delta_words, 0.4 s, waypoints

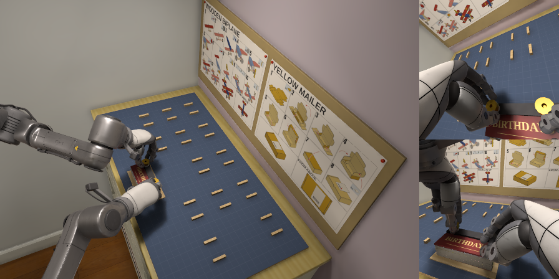R -140 805 590, -10 76 64, 87 -25 43, 4, tips 17 40 134, 25 60 136, 7 61 135, -11 43 72. L -152 795 692, 0 100 0, -55 0 -84, 19, tips 16 -33 134, 26 -68 135, 7 -68 135, -11 -44 69. Base. Camera 868, 5 70 71, 100 -7 0

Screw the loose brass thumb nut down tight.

R down 6 tipnear 1 open 1t500499501i500500500m500500501r500500500 L away 1 cw 49 close 16t500494499i500504499m500504499r500500496
